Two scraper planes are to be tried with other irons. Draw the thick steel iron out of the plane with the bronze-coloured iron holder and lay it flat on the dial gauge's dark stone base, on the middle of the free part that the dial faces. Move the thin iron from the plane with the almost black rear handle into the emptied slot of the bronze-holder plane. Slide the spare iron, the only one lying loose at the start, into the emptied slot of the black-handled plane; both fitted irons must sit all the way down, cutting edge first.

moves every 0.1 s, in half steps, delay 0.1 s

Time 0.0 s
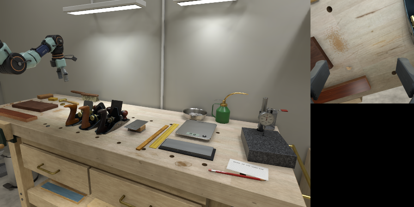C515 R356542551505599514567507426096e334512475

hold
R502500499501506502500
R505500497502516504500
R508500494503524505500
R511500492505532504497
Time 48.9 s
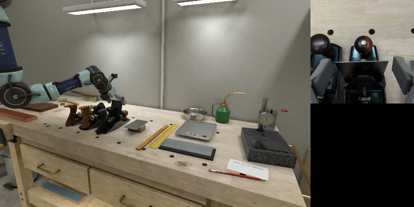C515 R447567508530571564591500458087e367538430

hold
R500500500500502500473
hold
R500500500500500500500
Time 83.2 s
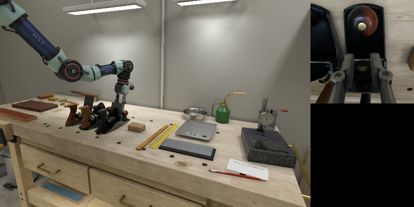C515 R449575512485598486589507455024e403519467

hold
hold
R500500500495494487500
R498500501489490474500
R496500502487488471500
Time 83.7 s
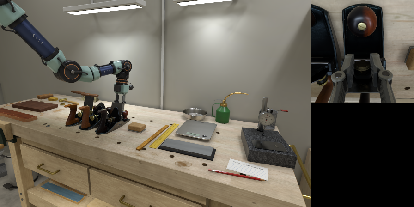C515 R449575512496598482591496458024e400521467

R496500502488490473500
R496500502488488473500
R496500502488488473500
R496500502487488471500
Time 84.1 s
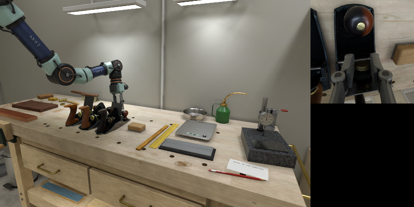C515 R449575512519594473590473467024e392524467

R498500501488490473500
R498502501486490474500
R496502502485490472500
R496502502487488471500
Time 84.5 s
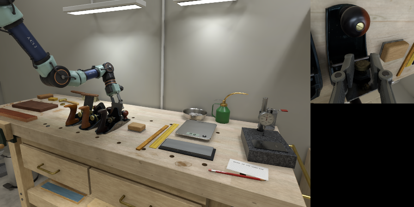C515 R448575512541584465584450479024e386526467

R496500502489490474500
R498500501494494485500
R498500501498498496500
hold
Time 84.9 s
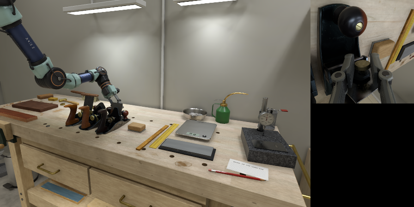C515 R448575512553576463578439485024e383527466

hold
R498500501500500500512
hold
hold
hold
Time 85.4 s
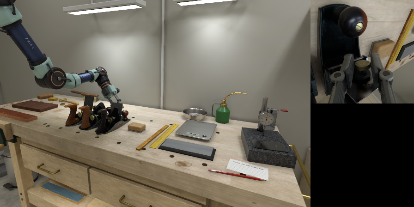C515 R448575513553576463578439486035e383527466

hold
hold
R498492501504500503507
R492482506512498505500
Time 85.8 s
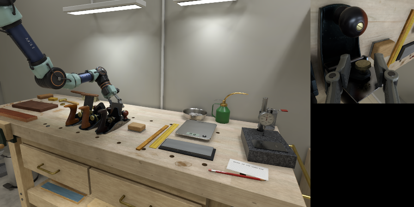C515 R448575513552577464578440485042e383528466

R494476510520496507509
R499478507526496511500
R506482503530496513509
R506482503533496514500
